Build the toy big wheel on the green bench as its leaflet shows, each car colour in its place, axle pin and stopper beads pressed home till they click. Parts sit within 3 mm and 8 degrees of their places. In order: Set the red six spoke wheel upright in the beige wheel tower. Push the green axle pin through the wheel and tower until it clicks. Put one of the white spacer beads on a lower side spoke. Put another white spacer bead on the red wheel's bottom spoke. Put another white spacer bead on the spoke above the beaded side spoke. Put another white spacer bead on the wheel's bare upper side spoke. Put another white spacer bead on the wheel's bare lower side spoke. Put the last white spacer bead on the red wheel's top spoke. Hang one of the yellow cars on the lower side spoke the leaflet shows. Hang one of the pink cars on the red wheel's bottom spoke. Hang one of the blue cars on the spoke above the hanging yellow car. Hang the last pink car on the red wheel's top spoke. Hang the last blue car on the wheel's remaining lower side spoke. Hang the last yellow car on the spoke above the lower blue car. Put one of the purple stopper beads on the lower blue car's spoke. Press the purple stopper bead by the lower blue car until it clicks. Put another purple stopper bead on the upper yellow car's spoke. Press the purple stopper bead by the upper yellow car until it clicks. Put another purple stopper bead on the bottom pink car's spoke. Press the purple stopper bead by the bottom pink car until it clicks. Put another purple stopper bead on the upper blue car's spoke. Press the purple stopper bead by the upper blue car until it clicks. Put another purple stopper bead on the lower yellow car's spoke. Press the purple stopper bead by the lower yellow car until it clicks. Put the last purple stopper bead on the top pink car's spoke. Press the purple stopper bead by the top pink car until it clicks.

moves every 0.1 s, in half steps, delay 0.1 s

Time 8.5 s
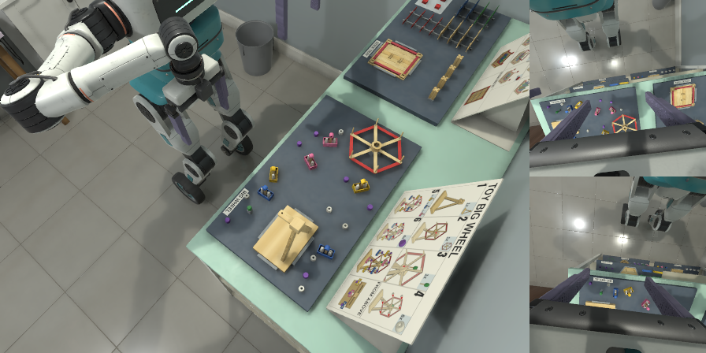C563 R453681381500600500564500577128e384626354 L514656441500600500563500577128e522600515

hold
B500500498
B500500492
B500500483
B500500474
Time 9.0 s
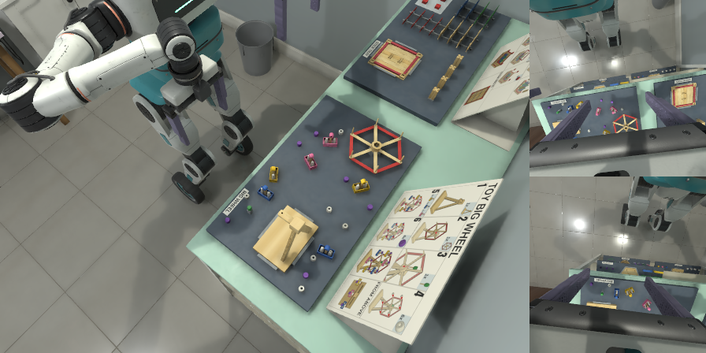C563 R452681381500600500564500576128e383626354 L514656440500600500564500577128e522600514

B500500467
R498500500 L498500498 B500500459
B500500452
R498500498 B500500446
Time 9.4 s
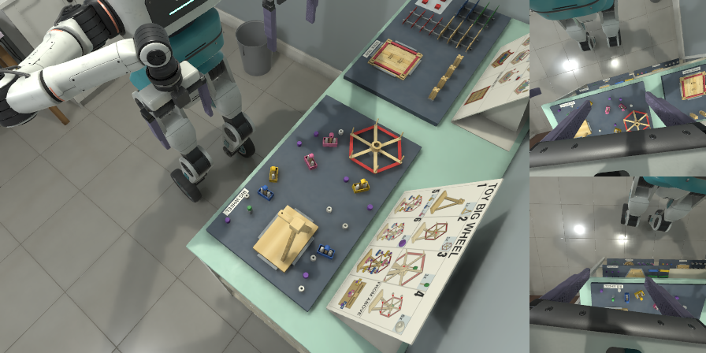C563 R439681377500600500573500568128e370626358 L508656429500600500573500568128e525600503

B500500440
B500500434
B500500430
B500500426
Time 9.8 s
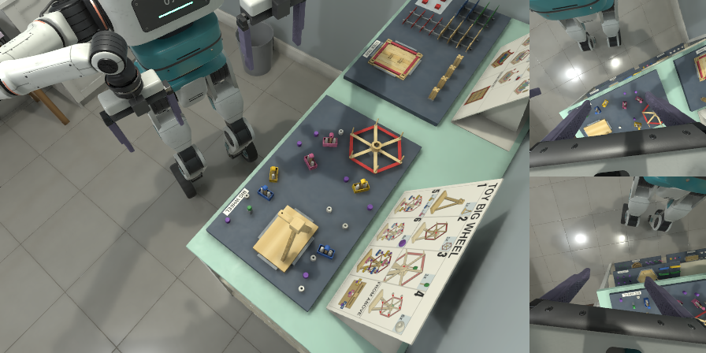C563 R418681373500600500585500553128e347626368 L495656411500600500585500553128e526600482

L500500498 B500500423
B500500421
B500500420
B500500420
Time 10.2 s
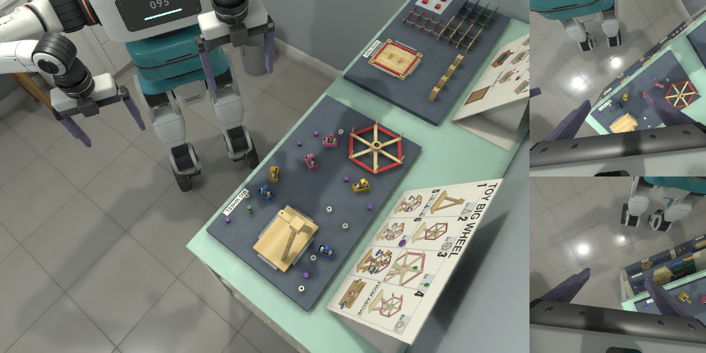C563 R392681375500600500595500531128e322626387 L475656393500600500595500531128e522600455

B500500420
B500500422
B500500424
B500500427
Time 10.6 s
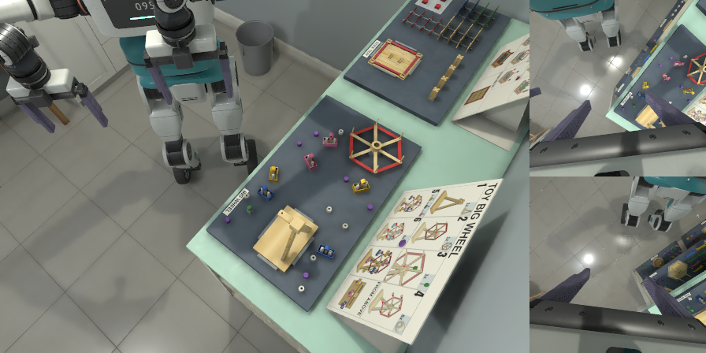C563 R369681382500600500600500510128e301626412 L454656382500600500599500510128e512600428

B500500431
B500500436
B500500441
B500500447
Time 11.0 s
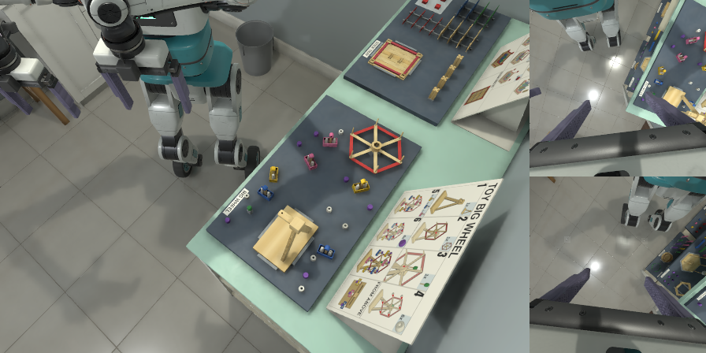C563 R346681395500600500599500486128e288626437 L429656375500600500599500486128e498600408

L502500502 B500500454
B500500462
R502500500 B500500469
B500500477
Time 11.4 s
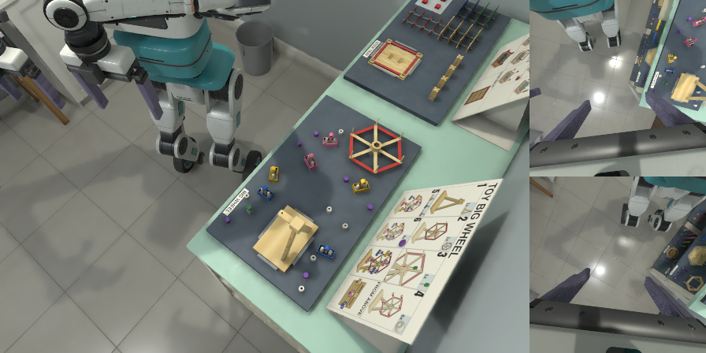C563 R335681405500600500596500473128e283626456 L414656374500600500596500473128e486600397

B500500485
R502500498 L502500498
B502500502
L502500500 B505500512
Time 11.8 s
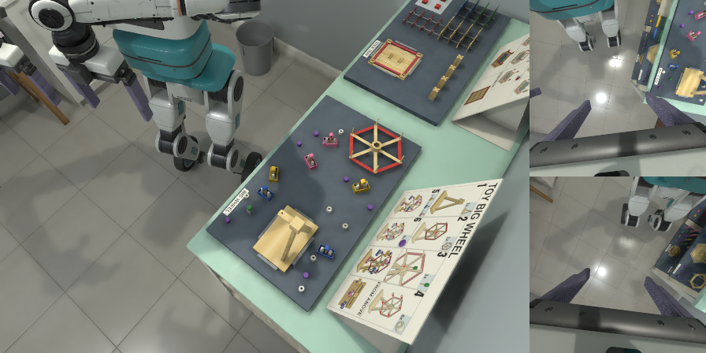C563 R332681408500600500595500469128e282626462 L410656373500600500595500469128e482600393

B510500522
B515500532
L502500498 B519501540
B523501548
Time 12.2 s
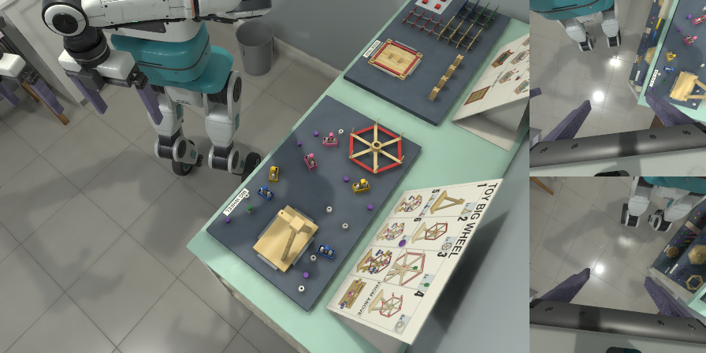C563 R337681397500600500597500477128e282626450 L418656369500600500597500477128e486600394

R502500498 B526501556
B529502563
L502502500 B531502569
B533502573
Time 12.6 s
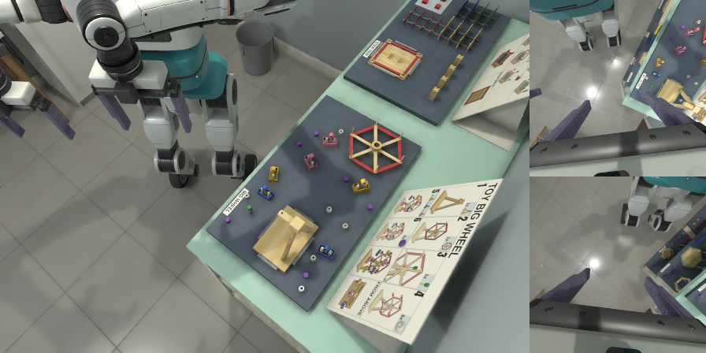C563 R351681373500600500600500495128e287626417 L436656360500600500600500495128e498600397

B535503576
B536503577
R502500500 B536503578
B536502578
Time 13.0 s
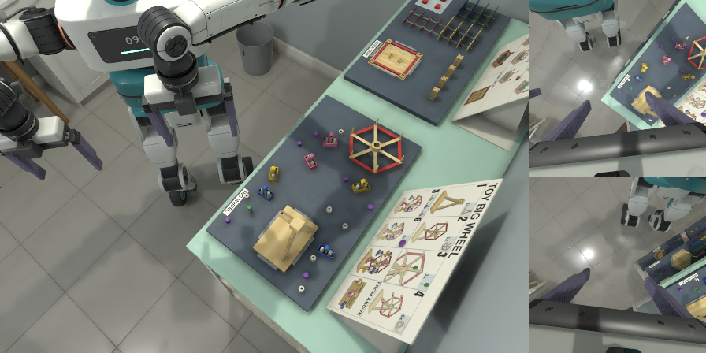C563 R376681346500600500598500518128e303626375 L461656354500600500598500519128e513600404

B535502577
B534502573
B532502569
B529502564
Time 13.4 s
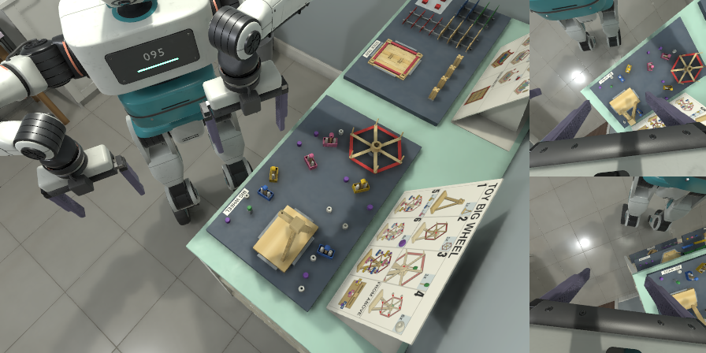C563 R406681326500600500591500541128e329626336 L487656353500600500591500541128e526600415

B526502557
B523501549
B519501541
R498500500 B515500533
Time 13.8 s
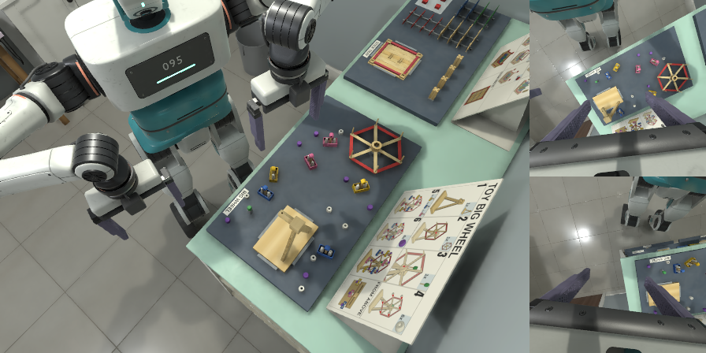C563 R430681316500600500583500555128e354626312 L506656357500600500583500556128e534600425

L498498500 B511500524
B506500514
R496500500 L498500498
hold
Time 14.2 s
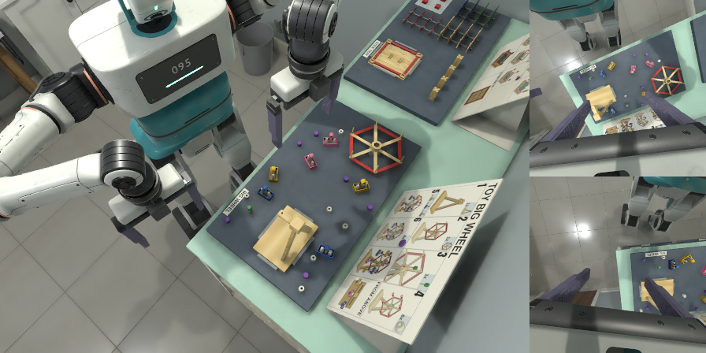C563 R440681314500600500580500561128e366626303 L512656359500600500579500561128e537600429

R498498500
hold
hold
hold
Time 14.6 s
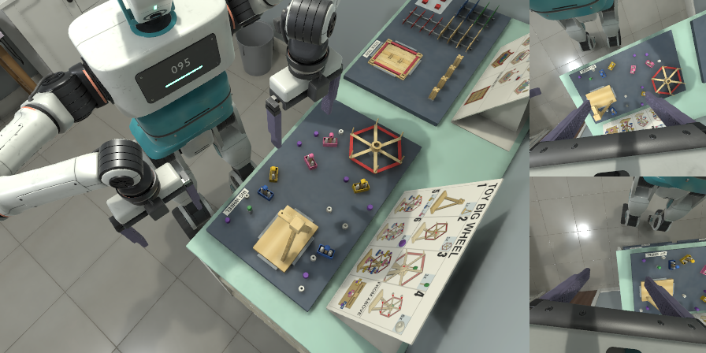C563 R439681314500600500580500561128e366626304 L512656359500600500579500561128e537600429

R524496503504516496460 L518514511500494502460
R552494506510534494460 L541530523498488504460
R572504510518550491460 L561550532496478510460
R580514509522562491500 L571566538496468514500
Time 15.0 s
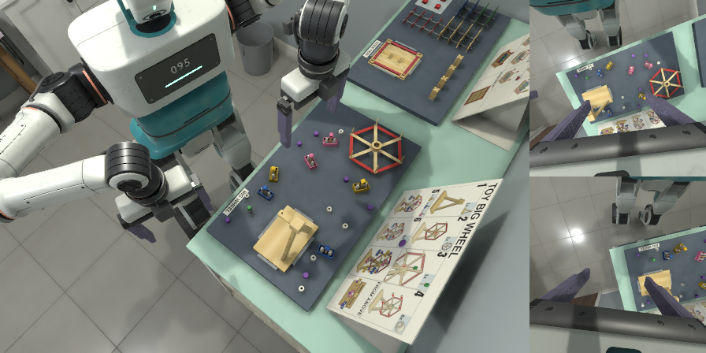C563 R447681315504600505589495545128e369625303 L518660362498600499575503566128e540603433

R574518508526568491500 L573572540499460516460e538550569
R568518508528570493460 L571572540499454518460e530550569
R562516508530568495460e520508495 L569572538501450522460e526554565
R560514506530568499460 L571574538503448524479
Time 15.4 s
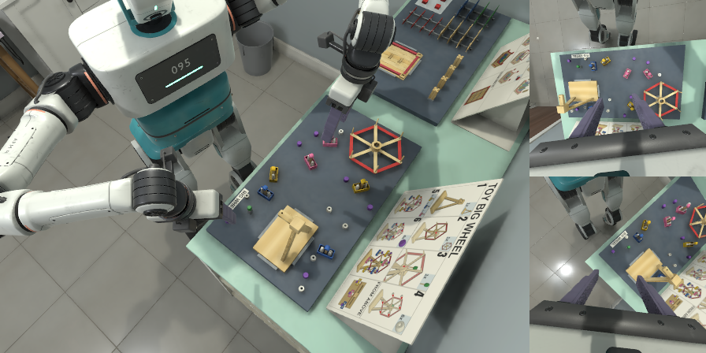C563 R463684317515597520599486493088e378628301 L534676371485599494549513586056e548614448

R558512504532566501460 L571574538505446524500
R556512504536564503460 L569574538505446524500
R556510502538564507460 L567574538507448524500
R554510500540562509460 L567574538509452526500
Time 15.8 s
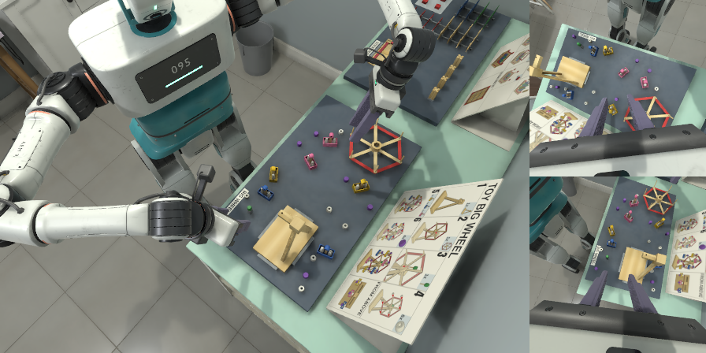C563 R476687318527590535582498443048e382631300 L550693379469594488507515599046e552627460

R554510500540560511460 L567576538511456524500
R554510496543558515480e526516499 L567576536511460522500e506528496
R554510494545556517500 L563574532511468518500
R556510492547556518500 L555568528508476514500
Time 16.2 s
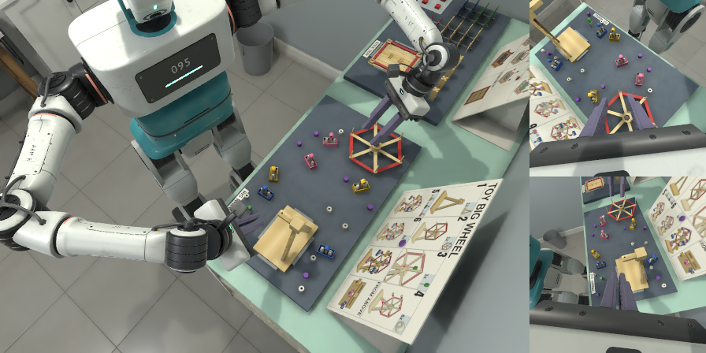C563 R486689318535581546552524418006e389635300 L563708387458589483476507597046e554635462

R556510490549554520500 L537552521504486508500
R558510488549550520500 L520534511502492502500
R560512484551546522500 L508516504
R563516482551544526500
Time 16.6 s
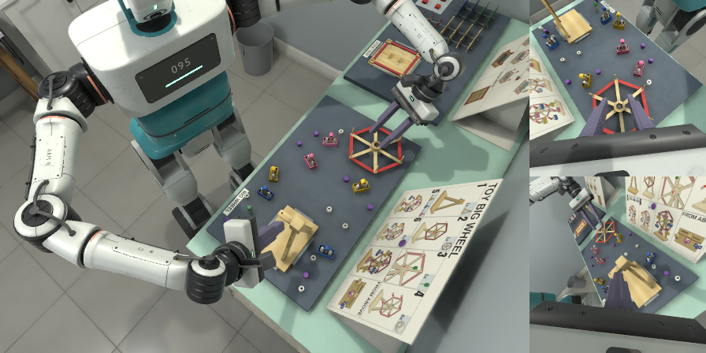C563 R501692315546566559506564424000e398642301 L572720392453586481463500593046e555640458

R570520486549540526500
R568522492545534523500
R550530506533524519500
R533542521516514513500
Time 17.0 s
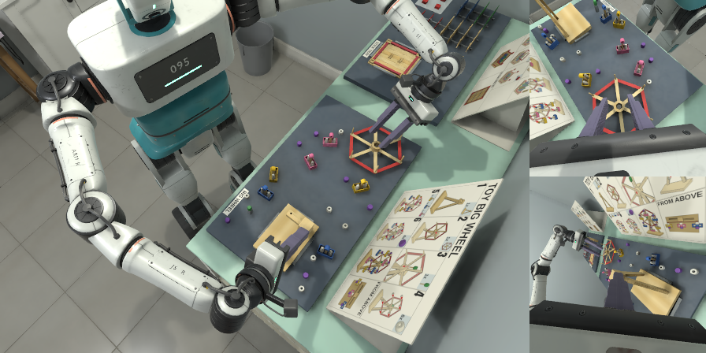C563 R514692312554550568475586456000e414650306 L571720392454587481463500593046e555641458

R519542519502506510500
R512516510
hold
hold
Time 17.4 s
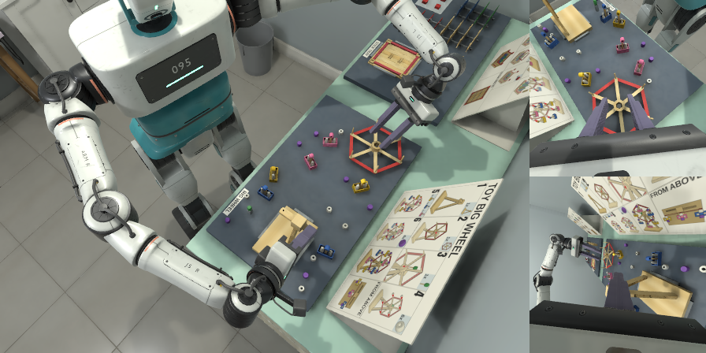C563 R518698315553550568469587461000e418654308 L572720392454587481463500593046e555641458

R498500498500500500500
hold
L500510500
L500526500
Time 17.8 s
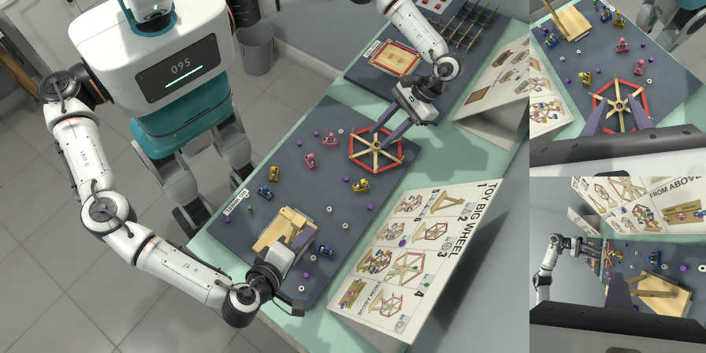C563 R517698315553550568469587461000e418654308 L572720392454587481463500593046e555641458

L500538500
L500542500
L500534500
L500524500
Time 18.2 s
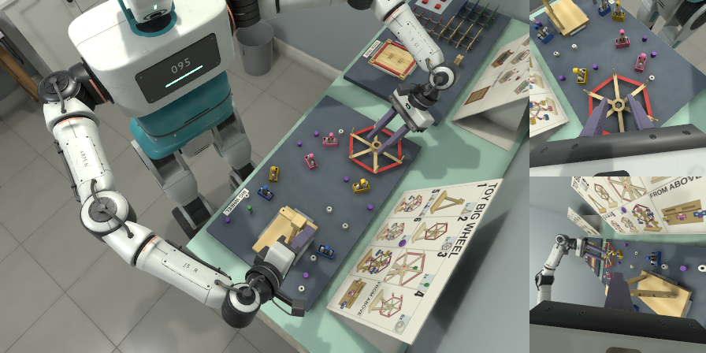C563 R517698315553550568469587461000e418654308 L572728392454587482463500593046e555643457

L500512500
L500504500
hold
L500500500500500500460
L500500500500500500460
L500500500500500500460
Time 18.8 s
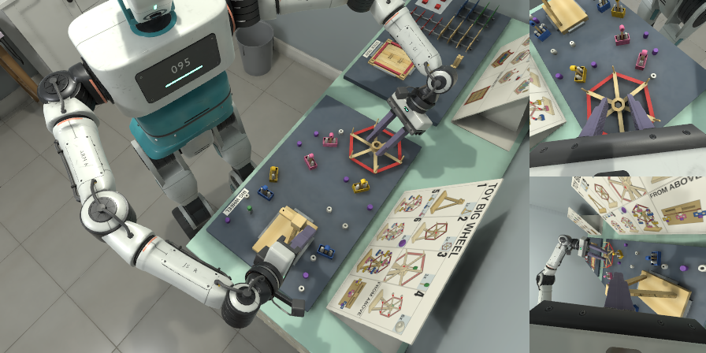C563 R517698315554550568469587461000e418654308 L572731392454587481463500593046e555645456

hold
L500500500500500500460
L500500500500500500490
L500500500500500500490
L500500500500500500490
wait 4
L500484500
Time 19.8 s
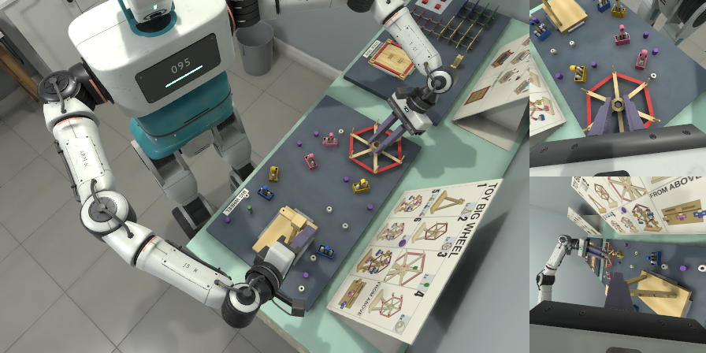C563 R517698315553550568469587461000e418654308 L572731392454587481463500593027e555645456

L498466494
R500500500 L483446471494504492500e497470516
L466436441485510480500e495458522
L451450418481514473500
